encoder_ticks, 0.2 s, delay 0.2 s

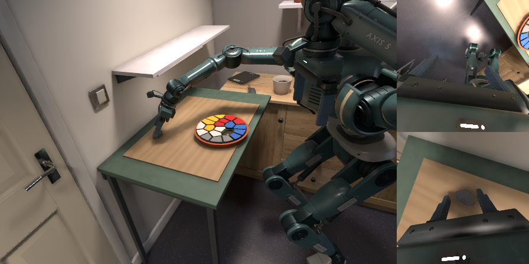R joints 95 16 -113 50 -92 48 37, 727 -155 57, 54 4 -84, 6 -100 0, 62. L joints 161 65 -116 113 133 -116 51, 283 306 347, 0 0 -100, 0 -100 0, 110. Torso joints 253. Base. Camera 539 776 626, 0 -83 -55, -99 6 -10
3126,2232,765,2620,1003,2599,2467,62,3882,2787,733,3329,3560,732,2628,110,253,0,0,2048

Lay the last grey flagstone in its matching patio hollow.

3102,2225,760,2607,993,2577,2471,62,3882,2787,733,3329,3560,732,2628,110,253,0,0,2048
